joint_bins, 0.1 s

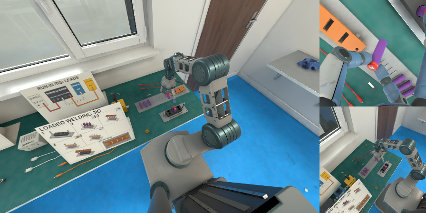R joints 94 -98 36 90 0 53 -91, 493 -138 115, 4 0 -100, -7 100 0, 13, tips 0 -15 157, 106 0 151, 0 17 157, -108 0 151. Torso joints 538. Base. Head -23 57. Camera 4 136 767, 50 -21 -84, -39 -92 0

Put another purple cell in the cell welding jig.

141 120 118 145 129 118 122 1 128 128 128 127 128 129 128 128 128 128 128 128 128 128 128 128 128 128
